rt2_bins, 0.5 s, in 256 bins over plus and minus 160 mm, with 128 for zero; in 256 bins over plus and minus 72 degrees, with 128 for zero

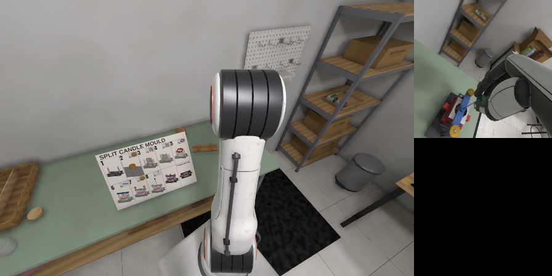R 394 -412 228, -4 -6 -100, -23 -97 7, 4, tips 21 53 176, 33 77 178, 9 79 178, -15 61 79, -31 60 72. Base. Head -36 45. Camera -2 118 842, 57 -42 -70, -59 -81 0

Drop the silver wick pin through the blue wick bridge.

0 128 128 80 128 128 128 255 128 128 128 128 128 128 128 128 128 128 128 128 128 128 128 128 128 128 128 128
